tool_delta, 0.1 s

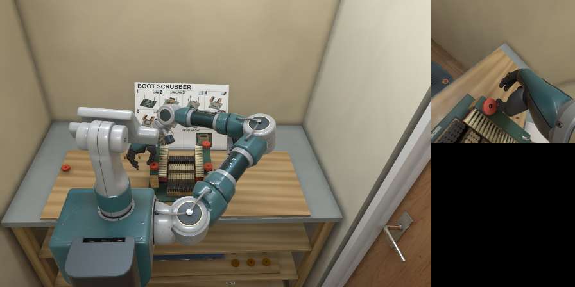R -205 834 863, 0 100 0, -97 0 -24, 29, tips 16 30 122, 24 74 125, 6 74 126, -10 40 66, -22 39 60. Base. Camera 996, 5 64 77, 100 -7 0

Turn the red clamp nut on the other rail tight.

R512480502500500500511t496488502i500500500m500500500r500500500l500500500 B500500500
